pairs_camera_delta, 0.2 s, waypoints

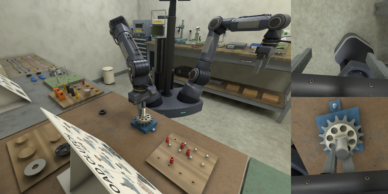R -20 75 680, 2 87 49, -75 34 -57, 10. L 623 -153 745, 2 87 49, -79 31 -52, 110. Base. Camera 464, -1 -87 -49

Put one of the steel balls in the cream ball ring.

R: position x=+0 y=+1 z=+0 grip=+15 | L: position x=+0 y=+0 z=+0 | base forward=+0 left=+0 turn_left=+0.0
